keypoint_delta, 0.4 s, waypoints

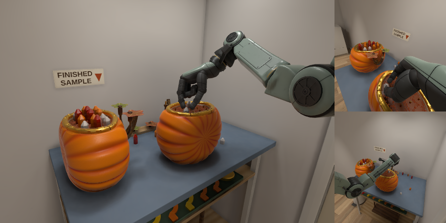R 79 184 640, -18 92 -36, -89 1 46, 4, tips 21 41 147, 22 74 150, 8 54 76, -13 52 67. Base. Camera 414, 1 31 95, 100 -2 0

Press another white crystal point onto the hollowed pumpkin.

R572477545513512530508512539t499497501i499501500m500497507r500497509 B500500500
